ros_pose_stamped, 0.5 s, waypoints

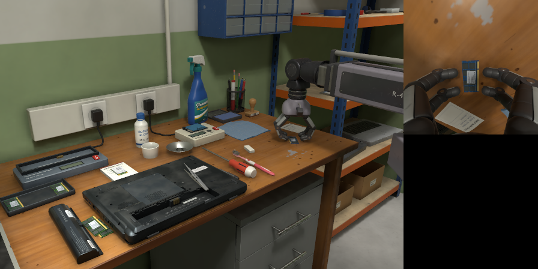R 353 -409 6, 0 0 -100, 100 2 0, 38, tips 18 -27 131, 18 27 131, -18 27 131, -18 -27 131. Camera 554 769 463, 10 -93 -36, -99 -10 -1
pose: {position: {x: 0.3526, y: -0.4085, z: 0.0055}, orientation: {x: -0.700, y: -0.715, z: 0.001, w: 0.001}}
gripper: {position: 0.0383}
thumb: {thumb_x: 0.0184, thumb_y: -0.0273, thumb_z: 0.1308}
index: {index_x: 0.0184, index_y: 0.0271, index_z: 0.1309}
middle: {middle_x: -0.0184, middle_y: 0.0266, middle_z: 0.1307}
ring: {ring_x: -0.0184, ring_y: -0.0270, ring_z: 0.1307}

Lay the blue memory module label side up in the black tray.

pose: {position: {x: 0.3526, y: -0.4085, z: -0.0052}, orientation: {x: -0.699, y: -0.715, z: 0.000, w: 0.002}}
gripper: {position: 0.0384}
thumb: {thumb_x: 0.0184, thumb_y: -0.0274, thumb_z: 0.1308}
index: {index_x: 0.0184, index_y: 0.0265, index_z: 0.1309}
middle: {middle_x: -0.0184, middle_y: 0.0259, middle_z: 0.1308}
ring: {ring_x: -0.0184, ring_y: -0.0265, ring_z: 0.1306}
